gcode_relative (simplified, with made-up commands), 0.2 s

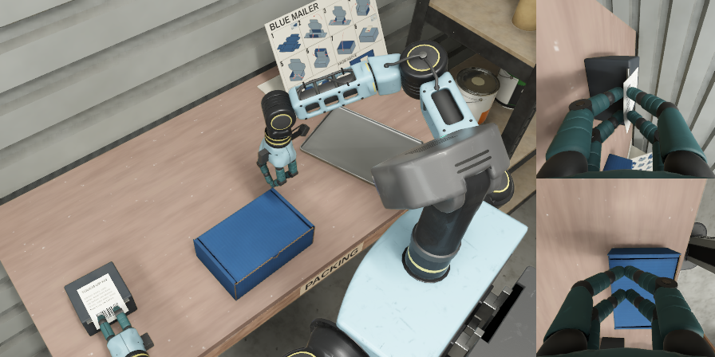R 493 -184 171, 0 0 -100, -99 14 0, 0, tips 18 -8 130, 19 5 131, -19 7 130, -19 -7 130. L 552 299 76, 94 -23 -26, 25 -6 97, 2, tips 18 9 132, 19 -10 131, -19 -6 132, -19 10 131. Base. Camera -43 454 1193, 42 -47 -78, -75 -67 0

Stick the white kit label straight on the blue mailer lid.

T2 G91 G1 X0.0 Y0.0 Z0.0 A0.0 B0.0 C0.0 S1.6
T2 M100 (thumb) 0.2 -3.0 -0.8
T2 M100 (index) 0.0 -0.8 -1.0
T2 M100 (middle) 0.0 2.5 -1.2
